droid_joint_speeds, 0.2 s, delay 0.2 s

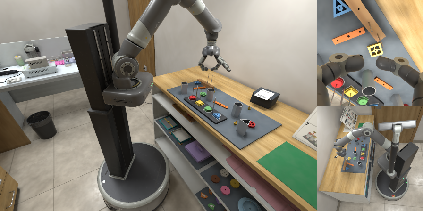R joints -34 34 14 92 -31 62 35, 504 412 156, 8 -1 -100, 100 3 8, 17, tips 0 -21 158, 30 125 157, 0 19 160, -30 124 157. Torso joints 775. Base. Camera 406 -703 605, -20 79 -58, 97 23 -2

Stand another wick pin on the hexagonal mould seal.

[-0.06, 0.10, -0.01, -0.10, -0.02, 0.01, 0.04, 0.89, 0.000, 0.000, 0.000, 0.000, 0.000, 0.000, 0.000, 0.000, 0.000, 0.000, 0.000, 0.000, 0.000, 0.000, 0.000, 0.00]
